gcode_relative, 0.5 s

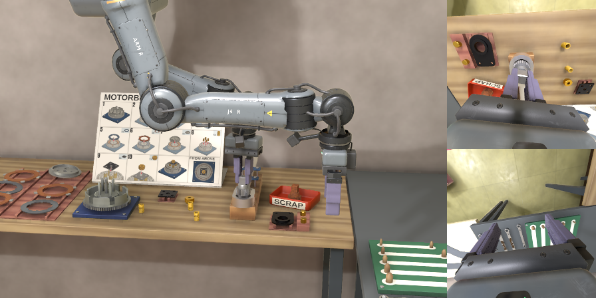R 505 -244 217, 0 0 -100, 0 100 0, 94. L 280 165 117, 0 0 -100, -97 23 0, 18. Base. Camera 425 -1711 775, -10 95 -29, 99 11 0

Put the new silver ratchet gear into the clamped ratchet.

T2 G91 G1 X0.2 Y-0.1 Z-9.8 A0.0 B0.0 C0.0 S0.4
